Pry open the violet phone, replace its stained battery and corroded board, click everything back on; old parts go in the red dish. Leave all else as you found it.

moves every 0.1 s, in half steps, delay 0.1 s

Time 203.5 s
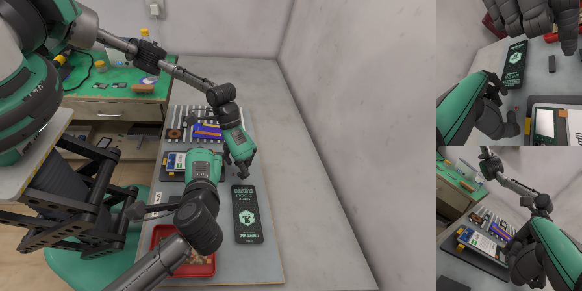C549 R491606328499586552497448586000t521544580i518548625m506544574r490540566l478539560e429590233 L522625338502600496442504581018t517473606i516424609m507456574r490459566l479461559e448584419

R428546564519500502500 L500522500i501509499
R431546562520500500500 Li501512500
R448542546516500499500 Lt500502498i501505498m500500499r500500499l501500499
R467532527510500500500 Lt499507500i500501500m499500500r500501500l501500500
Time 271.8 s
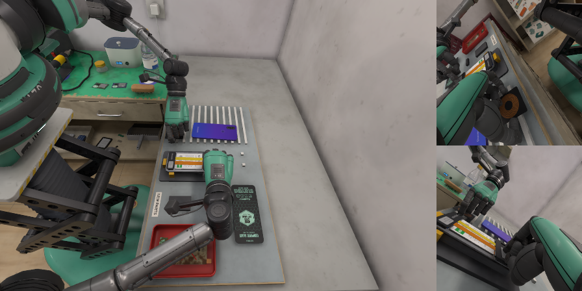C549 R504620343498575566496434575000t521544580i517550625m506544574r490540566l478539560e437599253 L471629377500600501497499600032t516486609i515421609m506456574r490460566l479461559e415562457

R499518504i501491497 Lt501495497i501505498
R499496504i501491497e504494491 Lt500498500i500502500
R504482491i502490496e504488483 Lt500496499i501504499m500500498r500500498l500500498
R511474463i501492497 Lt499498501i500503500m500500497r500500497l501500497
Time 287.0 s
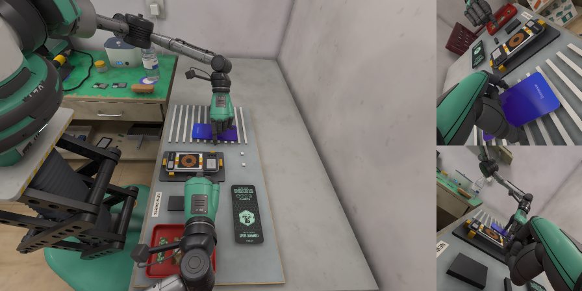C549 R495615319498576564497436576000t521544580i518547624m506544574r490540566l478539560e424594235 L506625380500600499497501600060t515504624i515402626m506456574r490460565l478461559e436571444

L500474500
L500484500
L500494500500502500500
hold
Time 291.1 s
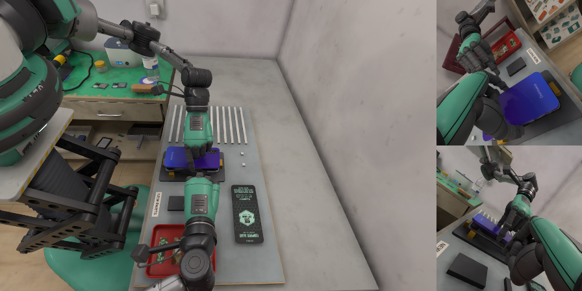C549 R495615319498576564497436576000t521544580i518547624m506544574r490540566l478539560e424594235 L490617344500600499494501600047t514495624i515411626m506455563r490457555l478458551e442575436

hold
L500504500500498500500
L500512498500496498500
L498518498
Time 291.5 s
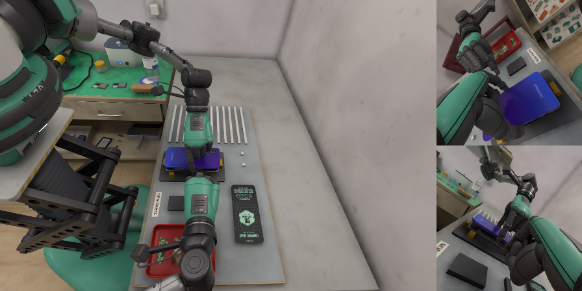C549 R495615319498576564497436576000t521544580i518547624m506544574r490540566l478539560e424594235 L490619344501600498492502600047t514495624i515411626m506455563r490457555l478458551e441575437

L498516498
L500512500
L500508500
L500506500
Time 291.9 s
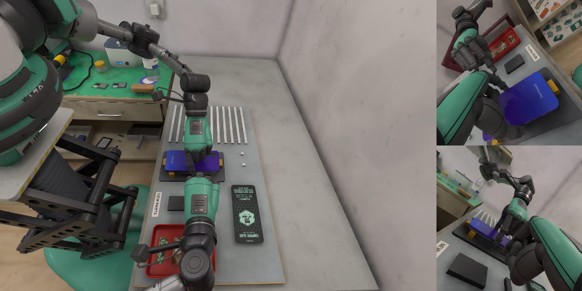C549 R495615319498576564497436576000t521544580i518547624m506544574r490540566l478539560e424594235 L490621344501600498492502600047t514495624i515411626m506455563r490457555l478458551e441576436

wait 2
Lt502484500i501516500
Lt501495500i500505500
R500500500 Lt500501500i500499500
Li500499500
Lt500502500i500498500
Lt500502500i500498500
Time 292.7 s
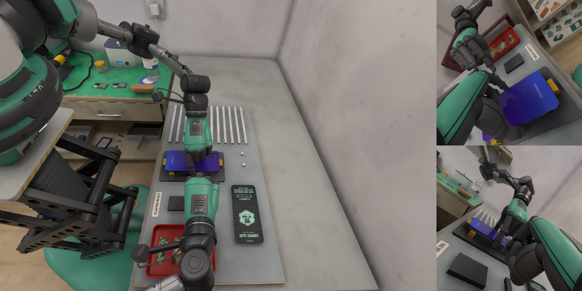C549 R495615319498576564497436576000t521544580i518547624m506544574r490540566l478539560e424594235 L490622344501600498492502600051t514498624i515409625m506455563r490457555l478458551e441576436

Lt500505500i500495500m500500502r500501501l500501501
Lm500501506r500501502
Lm500502507r500502506l501502505
Lt501501500m500501507r500501504l501501504
Lm500500506r500501507l501502504
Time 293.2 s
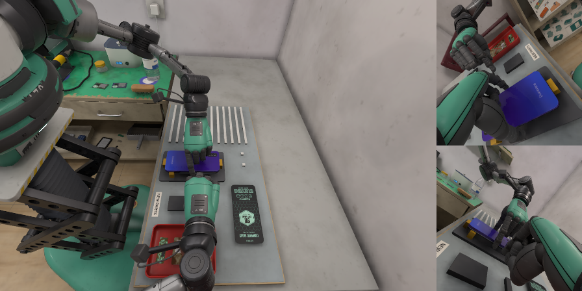C549 R495615319498576564497436576000t521544580i518547624m506544574r490540566l478539560e424594235 L490622344501600498492502600057t514503624i515404625m506457568r490458558l478460552e441576436

Lr500501505l501501504
Li500499500l500500504
Lr500500502
Lr500500501
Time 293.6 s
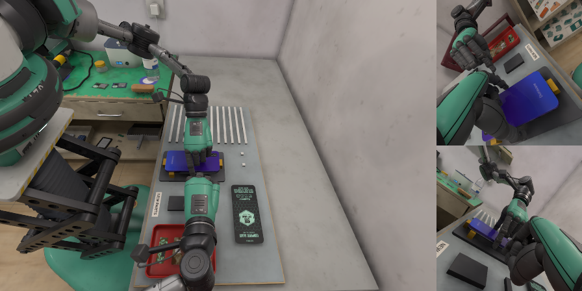C549 R495615319498576564497436576000t521544580i518547624m506544574r490540566l478539560e424594235 L490622344501600498492502600058t515503624i515404625m506457574r490460565l479461558e441576436

L500496500t500503500i500498500
L500480500t500508499i500493499
L500460502t500509498i500492498
L502436508t500506499
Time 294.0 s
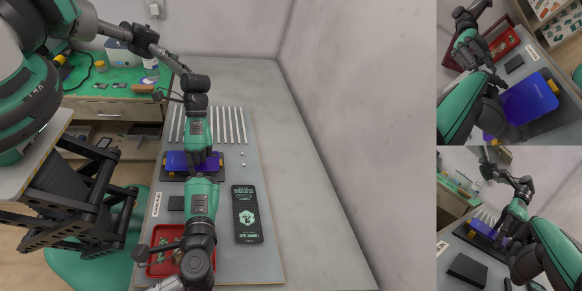C549 R495615319498576564497436576000t521544580i518547624m506544574r490540566l478539560e424594235 L490620344501600498492502600063t515506624i515400625m506457574r490460566l478461559e441576436

R498500502 L501422516500502500500e509464514
R497500517 L501424535
R495500534 L502438557502502502500
R491498555 L504464575502504502500
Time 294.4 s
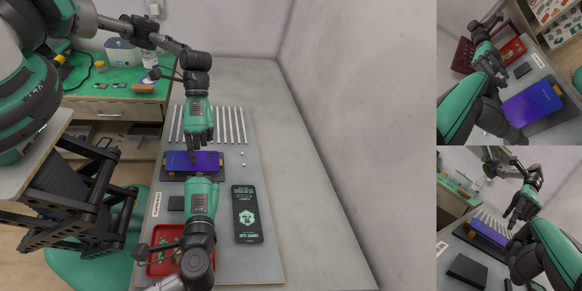C549 R494616320497576564497435576000t521544580i518547624m506544574r490540566l478539560e424594235 L490605348502600498493502600070t515512623i515398625m506457574r490460566l478461559e442569440

R489498572500502500500 L504484587
R488500578 L505496591500502502500
R489502574 L504498587502504502500
R491506555 L504502569
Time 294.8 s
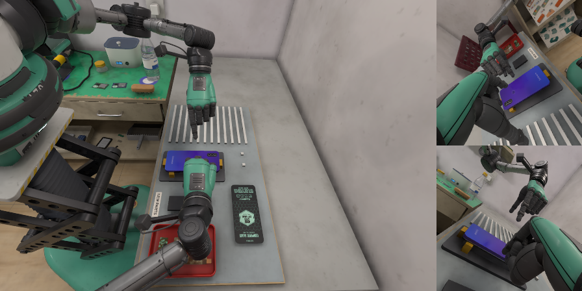C549 R492616334498576564498436576000t521544580i518547624m506544574r490540566l478539560e426598241 L491600366501600499495501600070t515512623i515398625m506457574r490460566l478461559e434564448

R495510534 L502502547
R497508517 L501500524
hold
hold
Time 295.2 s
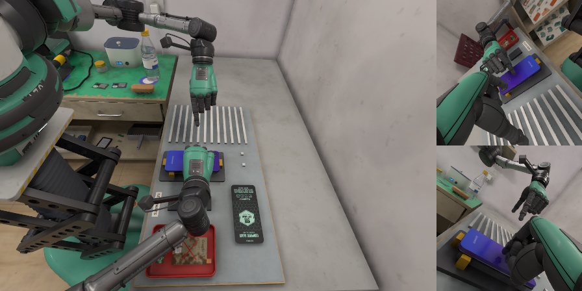C549 R491617343498577564498436577000t521544580i518547624m506544574r490540566l478539560e428600245 L491600377500600500496500600070t515512623i515398625m506457574r490460566l478461559e429561452

hold
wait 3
R500506498
R500510498
R500512500e501498496
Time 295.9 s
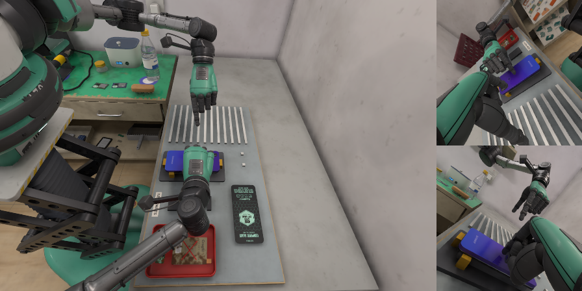C549 R491618343498577564498436576000t521544580i518547624m506544574r490540566l478539560e427600245 L491600377500600500496500600070t515512623i515398625m506457574r490460566l478461559e429562452

R500514500e502498498
R500516500i499501500
R498520500
R498524500
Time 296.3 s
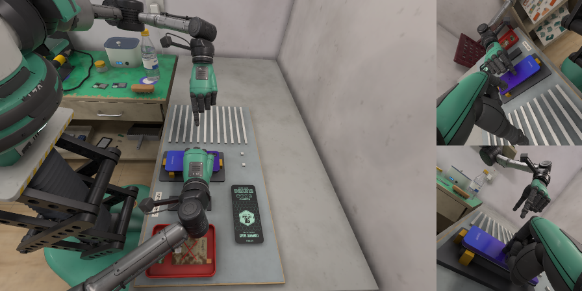C549 R491619342498576565497435576000t521544580i517549625m506544574r490540566l478539560e428599245 L491600376500600500496500600070t515512623i515398625m506457574r490460566l478461559e429561452

R500528502i500501500
R500532502496500501500
R500536502
R501536504i500499500
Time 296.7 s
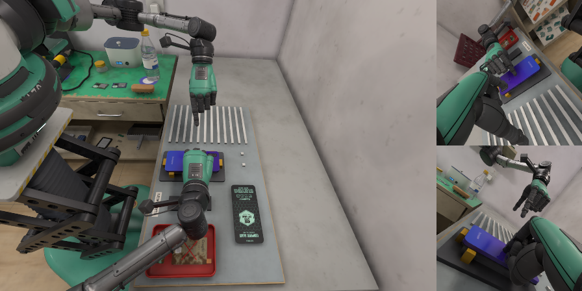C549 R491620342498576565497435576000t521544580i517551625m506544574r490540566l478539560e427600245 L491600376501600500496500600070t515512623i515398625m506457574r490460566l478461559e429561452

Ri500497499
Ri500495499
R500530508
R502506508i501491497
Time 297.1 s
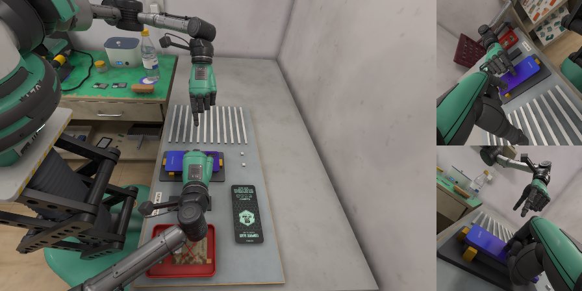C549 R491620342498575566497434575000t521544580i516554626m506544574r490540566l478539560e427600245 L491600376501600500496500600070t515512623i515398625m506457574r490460566l478461559e429562452

R503484503
R506474478i501493498
R509474445
R509484416i500501500
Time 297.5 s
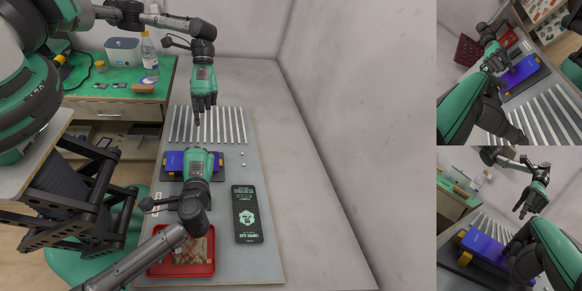C549 R492617341498577564498436577000t521544580i518545623m506544574r490540566l478539560e428599243 L492601377500600500496500600070t515512623i515398625m506457574r490460566l478461559e429562452

R510494404i500503501
R511500418
R508500443
R504500471
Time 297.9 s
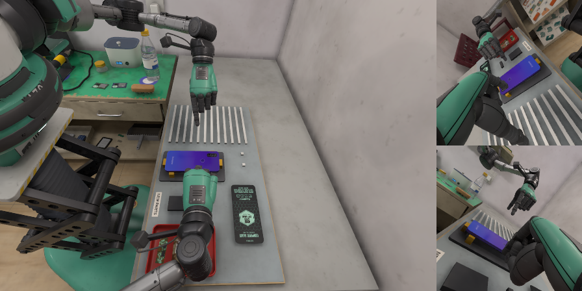C549 R494615321498577564498436577000t521544580i518547624m506544574r490540566l478539560e423595235 L491600377500600500496500600070t515512623i515398625m506457574r490460566l478461559e429561452

hold
hold
hold
R500484500496500501500e508488488
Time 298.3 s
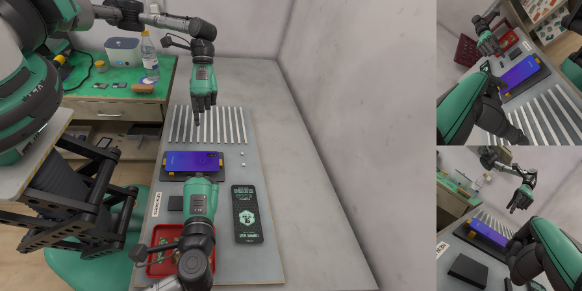C549 R494615318498577564498436577000t521544580i518547624m506544574r490540566l478539560e423594235 L491600377500600500496500600070t515512623i515398625m506457574r490460566l478461559e429561452

R502464500494500499500
R502444498489500498500
R503432493485500499500
R508434478484500499500
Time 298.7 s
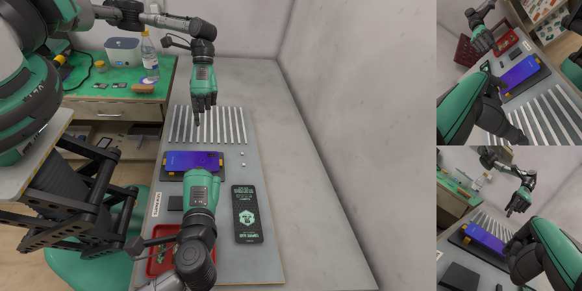C549 R495607318498581559497441581000t521544580i518547624m506544574r490540566l478539560e425591231 L491600377500600500496500600070t515512623i515398625m506457574r490460566l478461559e429562452

R513448465485500499500
R512472463490500500500
R509490467492500502500
R506498480
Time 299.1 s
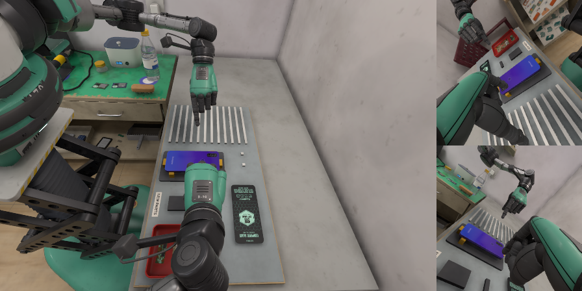C549 R497598310498586550498450586000t521544580i518547624m506544574r490540566l478539560e429584227 L491600377500600500496500600070t515512623i515398625m506457574r490460566l478461559e429562452

hold
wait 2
Ri499501500
Rt500500508i499509503m500500504r500500501
Rt498492529i499528505m499505522r500499513l501498505
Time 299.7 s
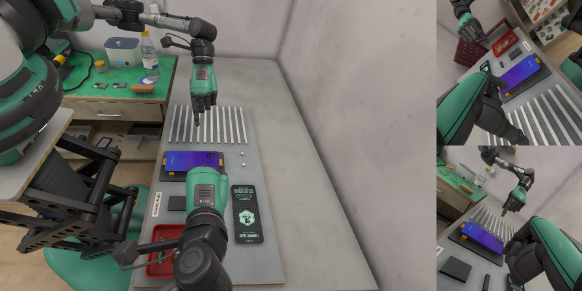C549 R497598309498587550497450587000t521544580i518548624m506544574r490540566l478539560e429583226 L491600377500600500496500600070t515512623i515398625m506457574r490460566l478461559e429562452

Rt496467542i500546502m498528543r499508537l500500526
Rt495449534i503544498m498552544r497544553l497525546
Rt496454515i503531495m499552527r498561541l493555540
Rt498472500i504515496r499552517l494564515
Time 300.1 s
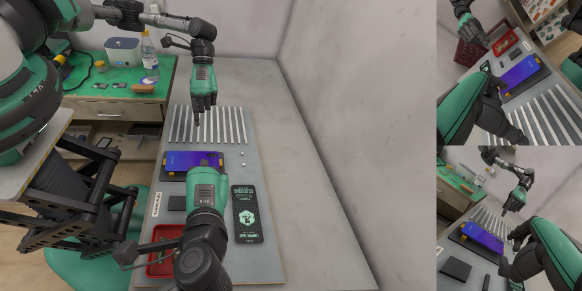C549 R497598309498587550497450587048t517516623i517591628m504568617r489549606l477539588e429583226 L491600377500600500496500600070t515512623i515398625m506457574r490460566l478461559e429562452

Rt499489497m500517500r500529500l498539497
Rr500513498l500517493
Rm500505500l500506497
hold
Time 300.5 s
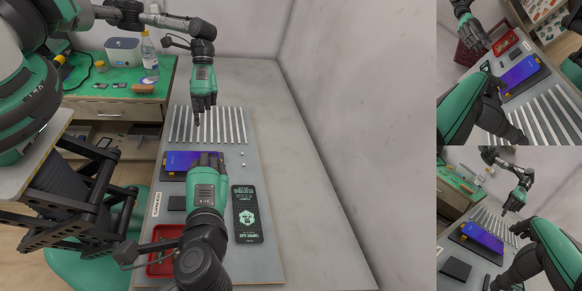C549 R497598309498587550497450587096t515488623i521602625m504605625r488604622l472600604e429583227 L491600377500600500496500600070t515512623i515398625m506457574r490460566l478461559e429562452

hold
hold
hold
hold
